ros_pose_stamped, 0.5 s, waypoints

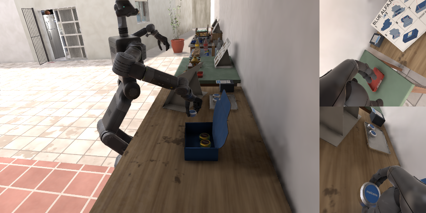R 193 -549 114, -1 -1 -100, 93 37 -1, 50, tips 15 16 124, 24 81 125, 6 80 125, -10 43 55, -22 42 51. L 425 311 342, 22 14 -96, -57 82 -1, 44, tips 15 -17 124, 23 -76 125, 6 -76 125, -10 -40 67, -21 -39 59. Base. Camera -364 -1472 664, 33 85 -42, 91 -40 -8
right_pose: {position: {x: 0.1927, y: -0.5485, z: 0.1144}, orientation: {x: -0.562, y: -0.827, z: 0.005, w: 0.003}}
right_gripper: {position: 0.0495}
right_thumb: {thumb_x: 0.0154, thumb_y: 0.0161, thumb_z: 0.1244}
right_index: {index_x: 0.0241, index_y: 0.0814, index_z: 0.1252}
right_middle: {middle_x: 0.0064, middle_y: 0.0799, middle_z: 0.1251}
right_ring: {ring_x: -0.0100, ring_y: 0.0433, ring_z: 0.0555}
right_little: {little_x: -0.0219, little_y: 0.0421, little_z: 0.0508}
left_pose: {position: {x: 0.4249, y: 0.3113, z: 0.3419}, orientation: {x: -0.296, y: 0.946, z: 0.037, w: 0.127}}
left_gripper: {position: 0.0438}
left_thumb: {thumb_x: 0.0148, thumb_y: -0.0174, thumb_z: 0.1242}
left_index: {index_x: 0.0234, index_y: -0.0760, index_z: 0.1254}
left_middle: {middle_x: 0.0063, middle_y: -0.0764, middle_z: 0.1253}
left_ring: {ring_x: -0.0096, ring_y: -0.0403, ring_z: 0.0666}
left_little: {little_x: -0.0209, little_y: -0.0389, little_z: 0.0592}
base: {forward: 0.0000, left: 0.0000, turn_left: 0.000}

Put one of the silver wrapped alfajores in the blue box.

right_pose: {position: {x: 0.1389, y: -0.6428, z: 0.0978}, orientation: {x: -0.617, y: -0.787, z: -0.002, w: 0.000}}
right_gripper: {position: 0.0349}
right_thumb: {thumb_x: 0.0166, thumb_y: 0.0311, thumb_z: 0.1223}
right_index: {index_x: 0.0228, index_y: 0.0749, index_z: 0.1246}
right_middle: {middle_x: 0.0062, middle_y: 0.0726, middle_z: 0.1232}
right_ring: {ring_x: -0.0101, ring_y: 0.0436, ring_z: 0.0553}
right_little: {little_x: -0.0213, little_y: 0.0417, little_z: 0.0511}
left_pose: {position: {x: 0.4253, y: 0.3106, z: 0.3417}, orientation: {x: -0.296, y: 0.946, z: 0.037, w: 0.127}}
left_gripper: {position: 0.0441}
left_thumb: {thumb_x: 0.0147, thumb_y: -0.0178, thumb_z: 0.1242}
left_index: {index_x: 0.0234, index_y: -0.0757, index_z: 0.1253}
left_middle: {middle_x: 0.0063, middle_y: -0.0762, middle_z: 0.1253}
left_ring: {ring_x: -0.0096, ring_y: -0.0404, ring_z: 0.0664}
left_little: {little_x: -0.0214, little_y: -0.0389, little_z: 0.0587}
base: {forward: 0.0001, left: 0.0000, turn_left: 0.000}
